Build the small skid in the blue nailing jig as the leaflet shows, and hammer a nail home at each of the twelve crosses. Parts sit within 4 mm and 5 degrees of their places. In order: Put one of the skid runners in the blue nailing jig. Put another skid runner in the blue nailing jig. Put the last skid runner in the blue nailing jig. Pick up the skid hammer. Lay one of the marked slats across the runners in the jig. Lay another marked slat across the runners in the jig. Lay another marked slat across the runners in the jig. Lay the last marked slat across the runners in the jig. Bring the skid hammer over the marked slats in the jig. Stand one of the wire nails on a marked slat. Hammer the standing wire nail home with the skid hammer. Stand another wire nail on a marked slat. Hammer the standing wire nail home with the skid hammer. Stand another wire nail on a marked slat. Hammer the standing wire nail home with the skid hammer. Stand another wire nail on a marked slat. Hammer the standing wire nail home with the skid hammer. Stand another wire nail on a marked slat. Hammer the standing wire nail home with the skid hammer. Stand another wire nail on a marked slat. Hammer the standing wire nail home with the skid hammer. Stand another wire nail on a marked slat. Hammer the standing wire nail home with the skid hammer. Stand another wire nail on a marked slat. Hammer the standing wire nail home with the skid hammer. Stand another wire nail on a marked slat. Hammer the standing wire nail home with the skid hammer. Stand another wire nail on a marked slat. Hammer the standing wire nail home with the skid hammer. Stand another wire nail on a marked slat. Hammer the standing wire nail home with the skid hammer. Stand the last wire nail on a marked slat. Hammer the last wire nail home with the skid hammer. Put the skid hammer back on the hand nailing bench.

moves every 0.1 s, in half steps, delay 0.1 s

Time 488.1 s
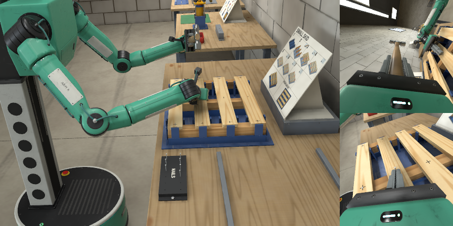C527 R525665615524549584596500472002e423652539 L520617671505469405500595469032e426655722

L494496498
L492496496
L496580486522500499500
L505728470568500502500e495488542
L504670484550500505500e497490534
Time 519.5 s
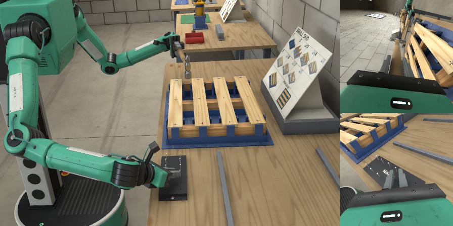C527 R496678493565546561568500427014e376645498 L503633671521500402499600500032e404663735

L416534516494482498500
L420538516494484498500
L428542514494486498500
L446546509494490498500
L466550505494494498500
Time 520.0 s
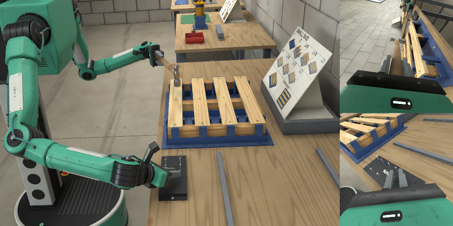C527 R496678493565545561568500427014e376645498 L482644675539500408499600500032e372670736

L484546502
L494538502494498498500
L502520502490498508500
L506504504486500518500
L510500506485502524500
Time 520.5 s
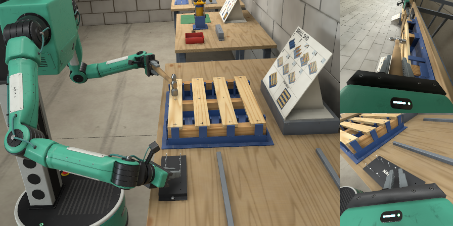C527 R497678493565546561568500427014e376645498 L477656676542499409497600497032e363672732

L512498508483502528500
L512496508485502530500
L512498508485502530500
L512500508483500532500
L514500508483500534500
